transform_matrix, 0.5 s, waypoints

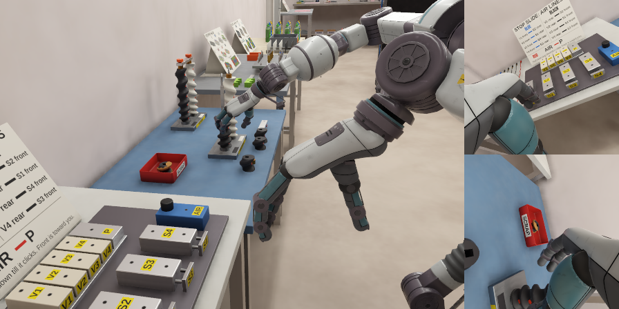R 667 -614 143, 23 -49 -84, 92 39 3, 70, tips 21 13 153, 34 103 154, 9 104 154. L 542 346 329, 0 0 -100, -100 0 0, 119, tips 22 14 152, 30 -130 154, 6 -130 154. Base. Camera 650 850 664, 2 -92 -40, -100 0 -4
right matrix: -0.310 0.922 0.230 0.667 0.784 0.385 -0.487 -0.614 -0.538 0.029 -0.842 0.143; gripper: 0.070; thumb: 0.021 0.013 0.153; index: 0.034 0.103 0.154; middle: 0.009 0.104 0.154
left matrix: -0.001 -1.000 -0.003 0.542 -1.000 0.001 0.003 0.346 -0.003 0.003 -1.000 0.329; gripper: 0.119; thumb: 0.022 0.014 0.152; index: 0.030 -0.130 0.154; middle: 0.006 -0.130 0.154
base: 0.000 0.000 0.000

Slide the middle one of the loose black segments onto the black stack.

right matrix: -0.281 0.944 0.175 0.581 0.812 0.330 -0.481 -0.643 -0.512 0.007 -0.859 0.103; thumb: 0.022 0.012 0.153; index: 0.034 0.104 0.154; middle: 0.009 0.103 0.154
left matrix: -0.001 -1.000 -0.003 0.543 -1.000 0.001 0.004 0.346 -0.004 0.003 -1.000 0.329
